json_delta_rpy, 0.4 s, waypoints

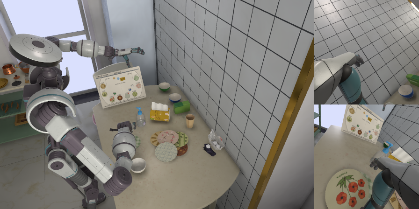R 423 -4 68, -1 0 -100, 52 85 0, 119, tips 21 -37 137, 30 152 138, 6 153 138. L 675 557 382, 63 -21 -74, -71 22 -67, 119, tips 21 31 142, 30 -147 142, 6 -147 143. Base. Camera 229 -1295 1441, 24 73 -64, 94 -35 -4

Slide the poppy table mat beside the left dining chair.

{"right": {"position": {"x": -23.5, "y": 12.3, "z": -38.4}, "rotation": {"roll": 0.4, "pitch": -0.9, "yaw": 3.5}, "thumb": {"thumb_x": 0.0, "thumb_y": 5.0, "thumb_z": 4.0}, "index": {"index_x": 0.0, "index_y": -5.0, "index_z": 4.0}, "middle": {"middle_x": 0.0, "middle_y": -5.0, "middle_z": 4.0}}, "left": {"position": {"x": 0.1, "y": 0.1, "z": -0.3}, "thumb": {"thumb_x": -0.1, "thumb_y": 0.7, "thumb_z": -0.6}, "index": {"index_x": -0.1, "index_y": -0.2, "index_z": -0.1}, "middle": {"middle_x": 0.0, "middle_y": -0.2, "middle_z": -0.1}}, "base": {"forward": 0.1, "left": 0.0, "turn_left": 0.0}}
